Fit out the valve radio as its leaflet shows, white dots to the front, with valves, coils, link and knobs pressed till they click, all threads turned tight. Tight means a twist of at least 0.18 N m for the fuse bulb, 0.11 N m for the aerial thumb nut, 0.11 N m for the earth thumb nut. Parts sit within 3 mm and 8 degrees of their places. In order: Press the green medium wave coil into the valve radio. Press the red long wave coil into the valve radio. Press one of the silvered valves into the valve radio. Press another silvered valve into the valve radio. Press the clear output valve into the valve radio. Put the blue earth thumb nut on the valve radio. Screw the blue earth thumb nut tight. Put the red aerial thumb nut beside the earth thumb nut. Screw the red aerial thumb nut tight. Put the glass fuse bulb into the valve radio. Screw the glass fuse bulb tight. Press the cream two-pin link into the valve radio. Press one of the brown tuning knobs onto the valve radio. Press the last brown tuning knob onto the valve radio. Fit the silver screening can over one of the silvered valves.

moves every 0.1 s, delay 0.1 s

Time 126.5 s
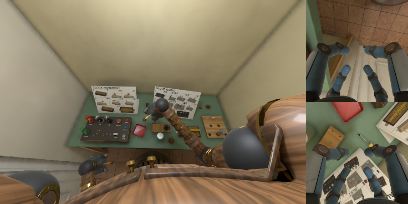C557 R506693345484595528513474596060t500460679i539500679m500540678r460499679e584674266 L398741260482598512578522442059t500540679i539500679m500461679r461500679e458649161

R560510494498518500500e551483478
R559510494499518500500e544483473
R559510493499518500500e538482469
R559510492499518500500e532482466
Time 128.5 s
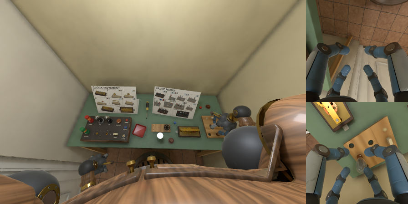C557 R637706323503600504598496521060t500460679i539500679m500540678r460499679e630642216 L398740260482598512578522442059t500540679i539500679m500461679r461500679e457649162

R543502489498502502500e503497500
R527504493e499501501
R510506497
R500505500
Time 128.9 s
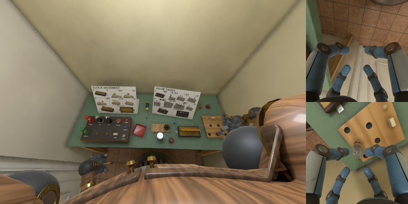C557 R653707318499600500598501519060t500460679i539500679m500540678r460499679e632640217 L397740260482598512578522442059t500540679i539500679m500461679r461500679e457649162

hold
R499500500499500499500
hold
hold
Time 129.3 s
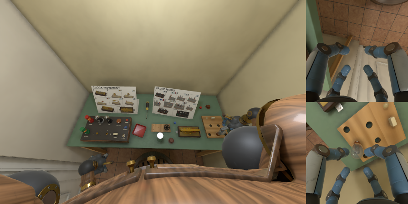C557 R653709318500600500598500519060t500460679i539500679m500540678r460499679e632640217 L398740260482598512578522442059t500540679i539500679m500461679r461500679e457649162

R498508500
R497521501
R497528501
R498529501
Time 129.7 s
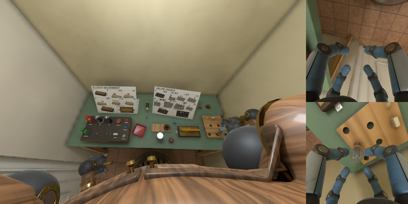C557 R653715319500600500598500519060t500460679i539500679m500540678r460499679e630642217 L398740260482598512578522442059t500540679i539500679m500461679r461500679e457649162

R498520501
R499508500
hold
hold
